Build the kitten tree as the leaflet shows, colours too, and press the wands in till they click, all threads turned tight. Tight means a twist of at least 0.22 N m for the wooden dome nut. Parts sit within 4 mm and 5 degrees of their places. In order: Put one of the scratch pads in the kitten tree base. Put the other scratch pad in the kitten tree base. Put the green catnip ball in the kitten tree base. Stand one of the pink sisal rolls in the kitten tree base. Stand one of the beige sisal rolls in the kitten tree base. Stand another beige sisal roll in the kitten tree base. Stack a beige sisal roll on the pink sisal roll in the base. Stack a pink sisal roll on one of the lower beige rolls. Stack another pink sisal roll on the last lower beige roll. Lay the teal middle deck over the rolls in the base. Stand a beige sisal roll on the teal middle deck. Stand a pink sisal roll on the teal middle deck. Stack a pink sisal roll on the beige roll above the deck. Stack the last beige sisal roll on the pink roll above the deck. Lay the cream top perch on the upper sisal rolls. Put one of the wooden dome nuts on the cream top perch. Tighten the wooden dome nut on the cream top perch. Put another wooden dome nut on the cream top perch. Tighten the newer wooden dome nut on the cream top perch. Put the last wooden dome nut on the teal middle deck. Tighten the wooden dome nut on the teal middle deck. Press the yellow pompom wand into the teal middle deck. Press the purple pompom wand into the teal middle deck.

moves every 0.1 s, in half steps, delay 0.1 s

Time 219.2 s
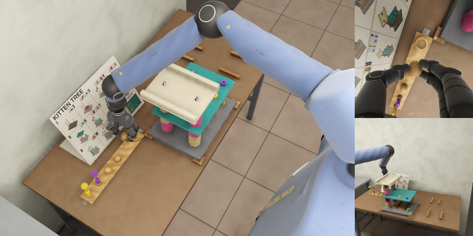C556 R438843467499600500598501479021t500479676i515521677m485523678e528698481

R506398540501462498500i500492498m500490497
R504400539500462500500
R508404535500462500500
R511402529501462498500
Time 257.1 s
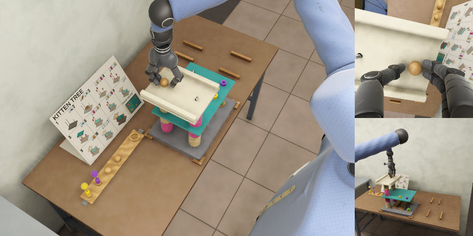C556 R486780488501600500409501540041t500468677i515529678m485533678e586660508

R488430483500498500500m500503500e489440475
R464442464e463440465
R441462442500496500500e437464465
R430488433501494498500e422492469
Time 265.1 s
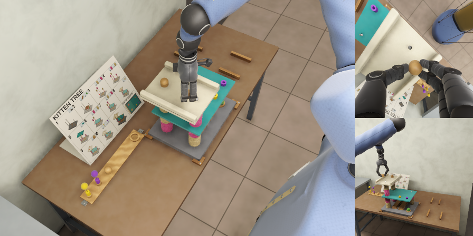C556 R509768465499600499514499401021t500478676i515522677m485521678e600636501

R540520518t500509496i500491497m500494497
R517514506t500508497i500492498m500495498
R505508498t500507497i500493498
R503504497t500508497i500492497
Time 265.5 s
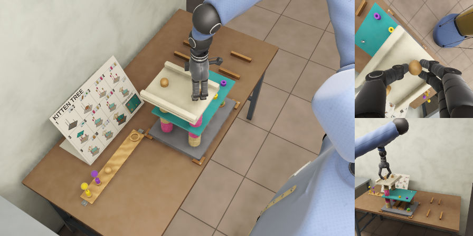C556 R516772469499600499515499401021t500478676i515522677m485521677e609641505

Rt500509497i500491497m500494498
R503498499i500490497m500493498
R501498498t500510496
hold
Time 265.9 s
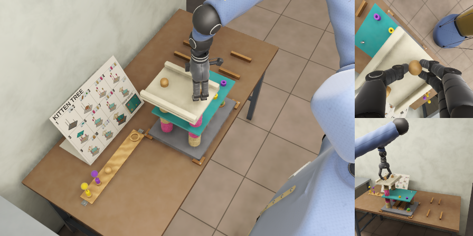C556 R517773469500600499515499401021t500478676i515522677m485521677e610642506

hold
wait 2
Rt500510497
R500496496i500489497
hold
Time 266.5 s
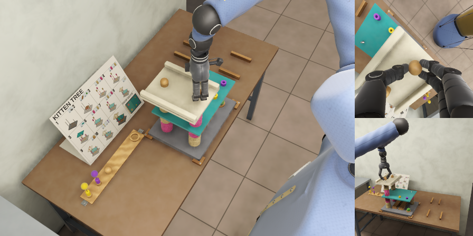C556 R517773469500600499515499401021t500478676i515522677m485521677e609642506

hold
hold
R499504497501500498500t500510497i500491497m500494498
R498510499t500509497
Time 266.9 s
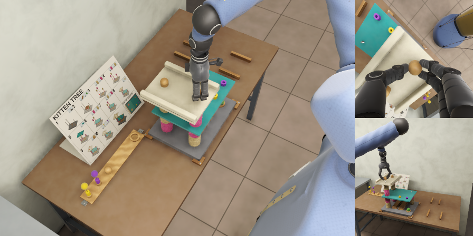C556 R517773469500600499515499401021t500478676i515522678m485521677e609642505

R498514499503500499500
R498512499i500492497m500495498e498524510
R500512496t500508497m500495499e501538516
R502514496e504536515
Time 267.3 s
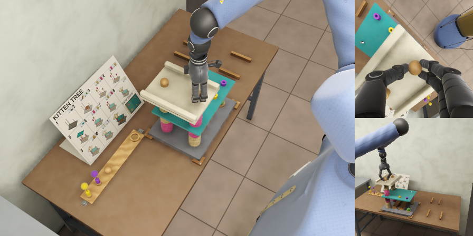C556 R516776469501600501515500401021t500478676i515522678m485521677e607644506

R501512498e502524510
R501508498
R500504496
hold
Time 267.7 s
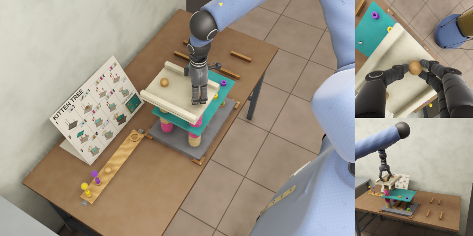C556 R517779469501600500515500401021t500478676i515523678m485521678e607649508

hold
R501500498500540500500t500510497i500491498m500494498
R501500498500580500500e507518508
R503500499500594500500
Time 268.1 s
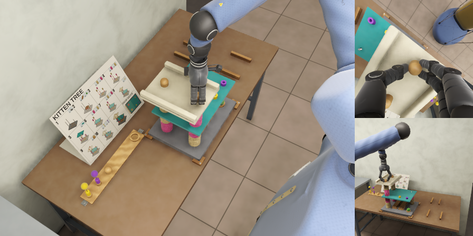C556 R517779469501600500494500400021t500477676i515522677m485520677e607650509

R503500499502594501500e506516505
R503500497502594501500
R502500496500594500500t500508497i500492497m500495498e505514504
R502500496500594500500
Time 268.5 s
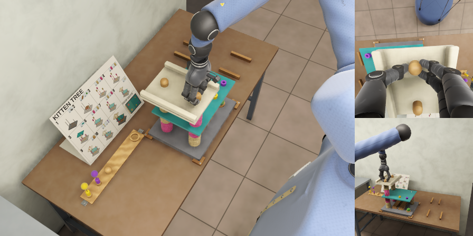C556 R517779469500600500431501428021t500478676i515522677m485521677e608653510

R502500496501594498500i500493498m500496499
R502500496501596498500t500509497i500492498m500495499e504514506
R502500496500596500500t500510496i500491497m500494498
R502500496502594501500t500511496i500490497m500493498e506514505
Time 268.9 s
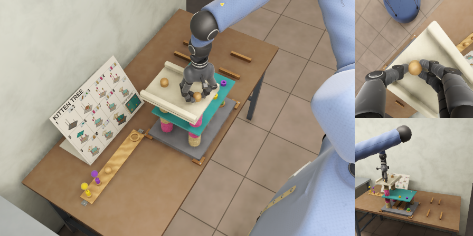C556 R518779469501600500402501482021t500478676i515522677m485521677e609655510

R502500496500594500500t500505498i500495499m500497499
R500500496500594500500t500500501i500500501m500501500e502516505
R502500496501584498500t500499500i500502500m500502500
R502500496501548498500t500498500i500503500m500503500
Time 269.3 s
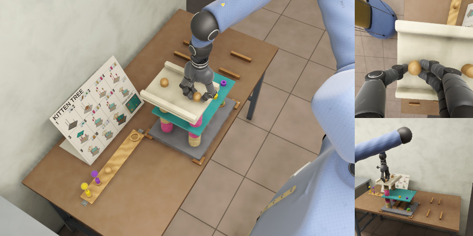C556 R518779469501600500418500557023t500476677i515523678m485521677e609658511

R502500496500514500500t500497499i500504499m500504500
Rt500494500i500505500m500506500
Ri500506500
Ri500503501m500504501
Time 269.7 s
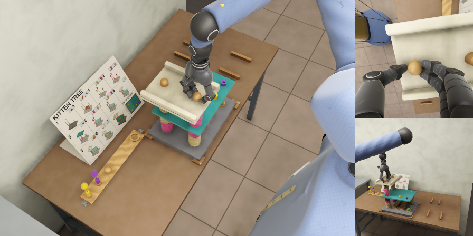C556 R518780469501600500426501568033t500472676i515528677m485526677e609659512

R499496497500478500500
R498496499500442500500e503492497
R500496500500416500500i500499500m500501500
R499496497500408500500
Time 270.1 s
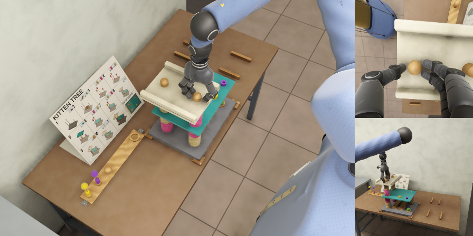C556 R518780469501600500410501543037t500470676i515530678m485529678e609658511

R501498498500408500500e503494499
R498498499500408500500
R498496499500408500500e503494499
R498496499500408500500e503488497
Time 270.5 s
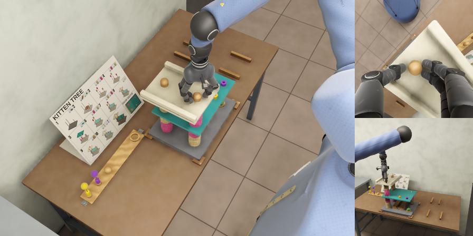C556 R518780469501600500403501474037t500470676i515530678m485529678e609656511

R496496498500408500500
R497496497500408500500e499492497
R497496497500408500500
R497496497500408500500e501492498
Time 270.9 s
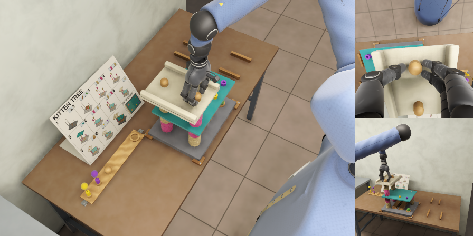C556 R517779470501600500443501418037t500470676i515530678m485530678e608653510

R499496497500408500500
R500496496500408500500e499490497
R498498495499408502500
R498498495500408500500e497488497
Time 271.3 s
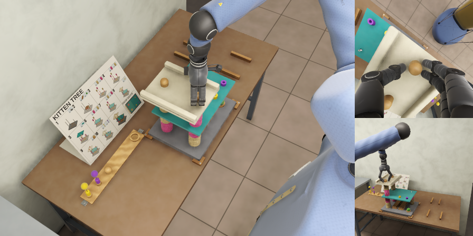C556 R517779469501600500511500401037t500470676i515530678m485530678e607650509

R500498496500404500500
R498494495500404500500e498488495
R499496493500404500500
R499496493500404500500e495490496
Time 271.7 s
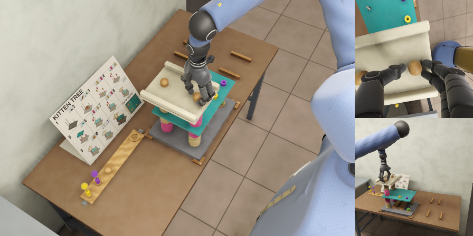C556 R516779469501600500574499432037t500470676i515530678m485530678e606647507

R501498494500402500500e498486495
R501496494499404502500
R502496495499402502500e502488495
R503496497500404500500
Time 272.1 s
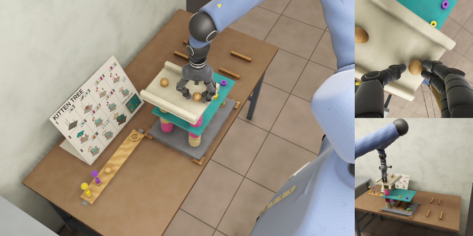C556 R516779468501600500600499500037t500470676i515530678m485530678e605644506

R502496495500402500500
R502496495500404500500e498488495
R502496496500404500500
R502496496500406500500e501488494
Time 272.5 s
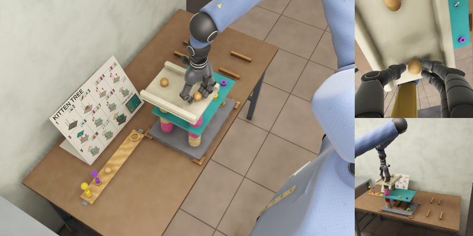C556 R517779468502600501573499568037t500470676i515530678m485530678e604640504

R504498495500408500500t500505500i500495500m500495500
R503496497500408500500e502492496
R501496498500408500500i500495500m500495500e500488496
R501496498498406499500t500501500i500499500m500499500
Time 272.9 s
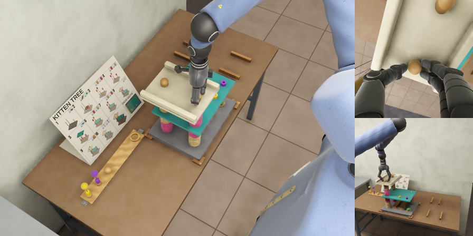C556 R517778468501600501512499599029t500474676i515526678m485526678e603637502

R502498496498420499500t500509497i500493498m500493498
R502498496500486500500t500519493i500485495m500486495e516532518
R499496497502556501500t500523490i500481493m500482493
R499496497500588500500t500519492i500484494m500485495
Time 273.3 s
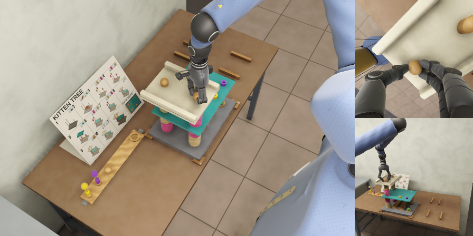C556 R517779468501600500481500598021t500478675i515523677m485521677e604638503

R497496497500594500500t500518493i500485495m500488496
R497496497502594501500t500517494i500486496m500489497e503516508
R499496497503594499500t500516494i500487496m500490497
R498496499501594498500t500514495i500488496m500491497
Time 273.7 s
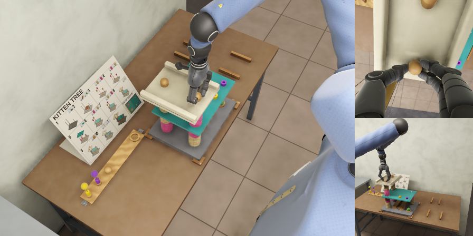C556 R517779468501600500549499587021t500478676i515522678m485520677e605643505

R498496499500592500500t500513495i500489496m500492497e506516507
R498496499502592501500t500511496i500491497m500493498
R498496499502596501500m500494498
R500496500500596500500e506518507
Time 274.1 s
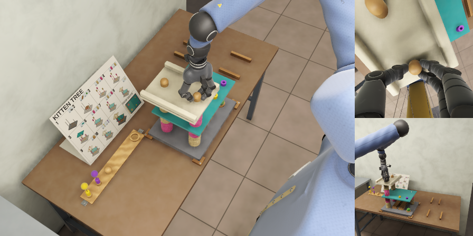C556 R516779468501600500594499533022t500477676i515522678m485521677e605646507

R500496500501596498500i500491497
R500496500501598498500t500511496e504514506
R500496500502598501500
R502496501503596499500m500494498e507518508
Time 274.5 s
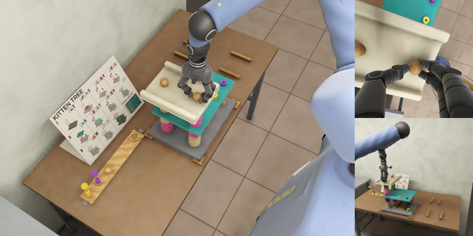C556 R516779469501600500592499460022t500477676i515523678m485521677e606649508

R502496501501596498500t500510497e506516507
R503496499500598500500
R503496499500596500500e508516506
R503496499501594498500
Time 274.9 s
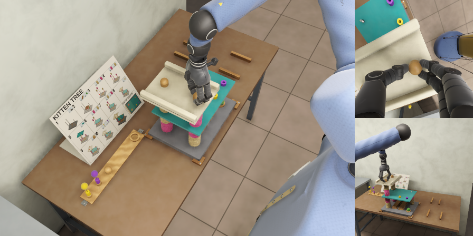C556 R516779469501600500541499409022t500477676i515523678m485521677e608652510

R503496499501592498500e502502501
R503496497500590500500e505494498
R503496497500590500500t500508497i500492497m500494498
R502496496500592500500e507510503
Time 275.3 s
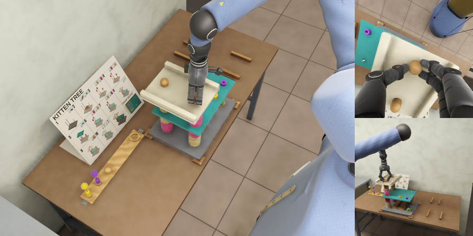C556 R517779470501600500473500404022t500478676i515523678m485521677e608652510

R502496496501592498500m500495498
R502496496501592498500
R502496496500592500500e508516506
R502496496500592500500
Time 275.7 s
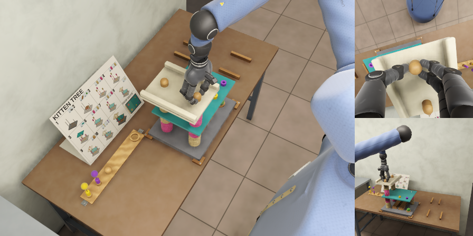C556 R517779470501600500417501444022t500478676i515523678m485521677e609655510

R502496496500592500500t500510496i500490497m500493498e506516505
R502496496502592501500t500511496
R500496496502592501500e505512504
R500496496500594500500t500505498i500495498m500497499
